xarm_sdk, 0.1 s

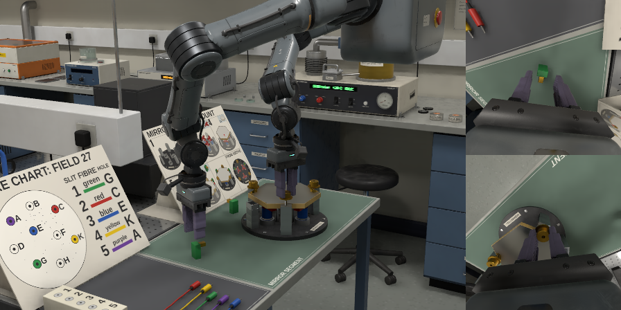R 237 106 135, 0 0 -100, 44 90 0, 25. L 383 331 76, 0 0 -100, 89 -46 0, 44. Base. Camera -481 1535 695, 51 -82 -27, -85 -52 -2
right.set_servo_cartesian([237.1, 106.0, 134.6, -180.0, -0.2, 153.7])
right.set_gripper_position(227)
left.set_servo_cartesian([382.9, 330.5, 75.8, 179.9, 0.1, 62.5])
left.set_gripper_position(398)
base.move(0.0, 0.0, 0.0)

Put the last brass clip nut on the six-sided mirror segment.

right.set_servo_cartesian([237.0, 105.9, 132.5, -180.0, -0.2, 153.6])
right.set_gripper_position(0)
left.set_servo_cartesian([382.8, 330.5, 75.7, 179.9, 0.1, 62.5])
base.move(0.0, -0.1, 0.0)
